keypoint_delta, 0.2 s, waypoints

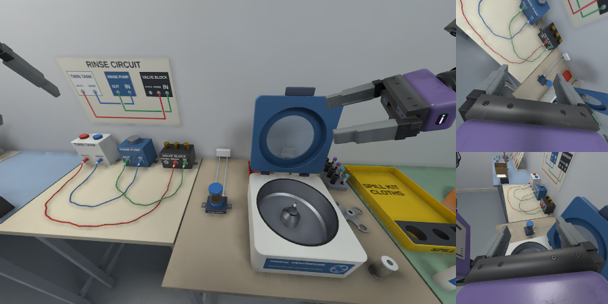R 206 110 274, -84 41 36, 27 -28 92, 94. L -387 87 287, 6 86 51, 78 -36 51, 94. Base. Camera 554, 0 57 82, 100 0 0

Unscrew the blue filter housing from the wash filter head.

R499500499501500500501500500 L499500500501500500501500500 B500500373
